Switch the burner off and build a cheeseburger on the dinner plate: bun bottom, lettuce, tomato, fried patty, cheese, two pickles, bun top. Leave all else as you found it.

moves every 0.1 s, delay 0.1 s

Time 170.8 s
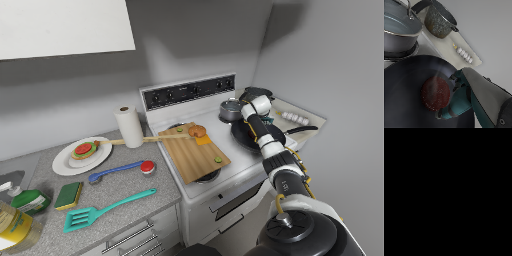C537 R600626416506600495572499570064t515493624i515601625m506544574r490540566l478539560e573593320 E467537

R510512509496500505500
R505512506496500504500
R503510502497500503500
R501509499498500503500
R499510496
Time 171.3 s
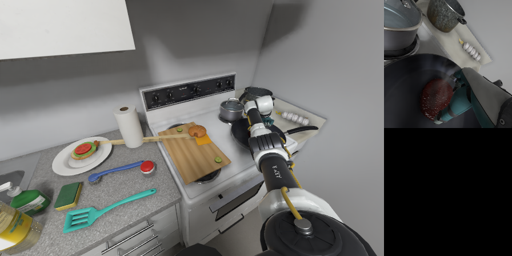C538 R604632420498599488572510569071t515488623i515604624m506544574r490540566l478539560e560582331 E467537

R497511495e492489507
R499508494501501498500e501510497
R495503492e513530485
R493505490504500495500e523547473
R495507492508499491500
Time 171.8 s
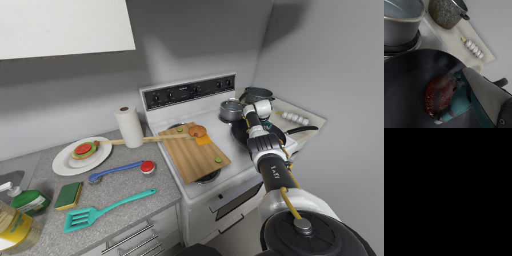C538 R603637419498599489572509569071t515488623i515604624m506544574r490540566l478539560e559583331 E467537

R496507494508499492500
Rt501502501
Rt501504501
Rt501505502
Rt501506502
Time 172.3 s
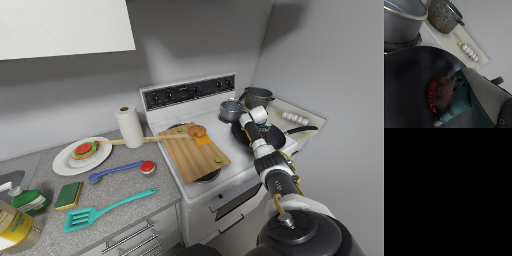C537 R602640419507600497572497570076t515484621i515607623m506544574r490540566l478539560e567596322 E467537

Rt501507503
R499502498499500501500i500498501
R499504498498500502500t500514504i500491503r500500499
Rt500525505i500478505m500500497r500500497l501500498
Rt501536505i501465505
Rt501537505i502463505m500500497r500500497l501501497
